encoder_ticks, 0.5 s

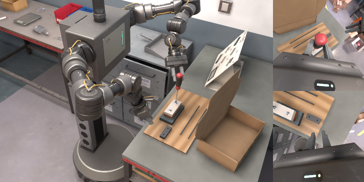R joints 104 47 -107 136 -64 -20 -36, 462 -224 148, 37 22 -90, 53 -85 1, 22. L joints 105 30 -99 129 -48 -25 -47, 503 27 245, 45 -57 -69, -78 -63 1, 32. Torso joints 776. Base. Camera 813 -1037 1114, -35 66 -66, 88 47 0
3229,2578,825,3599,1321,1822,1637,22,3239,2386,926,3514,1500,1765,1514,32,776,0,0,2048

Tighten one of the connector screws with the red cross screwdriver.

3228,2579,825,3598,1322,1822,1636,22,3232,2385,927,3512,1500,1760,1510,20,775,0,0,2048
